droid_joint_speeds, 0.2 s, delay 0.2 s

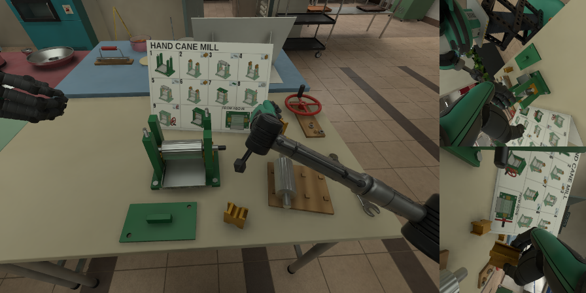R joints 49 37 -58 112 -7 -89 7, 564 -196 916, 37 -75 -55, 89 45 -2, 22, tips 17 30 124, 22 68 126, 4 65 125, -12 57 120, -27 61 109. L joints 48 79 -20 103 124 -87 -141, 468 304 1090, 70 -42 -58, 70 59 40, 46, tips 14 -17 125, 21 -77 126, 3 -77 125, -12 -78 122, -28 -80 109. Torso joints 245. Base. Head -3 40. Camera 138 -4 1296, 68 -4 -73, -5 -100 1

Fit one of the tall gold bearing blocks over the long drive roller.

[0.13, 0.12, 0.18, 0.44, 0.57, 0.16, -0.44, 0.93, -0.001, -0.009, 0.001, -0.004, 0.002, 0.004, -0.001, 0.007, 0.005, 0.000, 0.000, 0.000, 0.000, 0.000, 0.000, -0.01, 0.01, 0.01, 0.01, 0.01, 0.01, -0.01, 0.52, 0.000, 0.000, 0.000, 0.000, 0.000, 0.000, 0.000, 0.000, 0.000, 0.000, 0.000, 0.000, 0.000, 0.000, 0.000, 0.001, 0.000, 0.000, 0.00, 0.00, 0.00]
